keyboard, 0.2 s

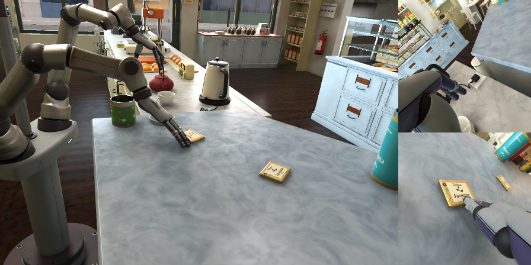R -123 468 906, -16 98 -10, 96 13 -23, 33, tips 61 114 82, 33 159 105, 6 170 111, -22 160 106. L -223 324 1380, 0 100 1, -100 0 -3, 106, tips 17 12 136, 28 -115 137, 5 -116 138, -18 -116 134. Camera 1473, 3 43 90, 100 -6 0

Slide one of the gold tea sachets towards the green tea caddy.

R> d10 r7 w6 x1
